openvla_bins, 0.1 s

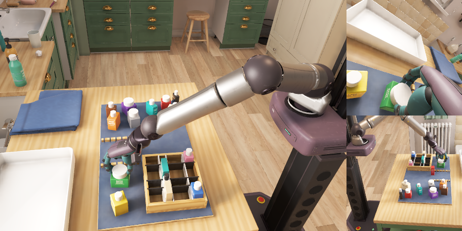R -187 190 1017, -6 78 62, -99 -14 9, 46, tips 15 16 124, 24 77 125, 6 78 125, -10 41 59, -21 40 53. Base. Camera 872, 6 -78 -63

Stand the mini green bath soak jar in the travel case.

132 119 122 128 123 126 83 128 128 128 128 128 128 128 128 128 128 128 127 128 129 127 128 128 128
